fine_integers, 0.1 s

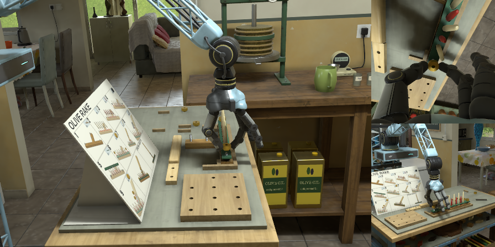R 879 -107 88, 0 0 -100, 96 28 0, 22, tips 0 -23 175, 30 95 177, 0 22 178, -30 95 176. Base. Camera 835 -1228 565, -6 94 -34, 100 5 -5
87921,-10694,8844,18906,25083,4,2170,0,-2318,17513,3034,9468,17663,0,2183,17774,-3034,9483,17621,0,0,0

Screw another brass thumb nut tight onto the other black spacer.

87849,-10631,8481,18908,25083,5,696,0,-1407,17242,3034,9459,17670,0,777,17306,-3034,9463,17628,0,0,1
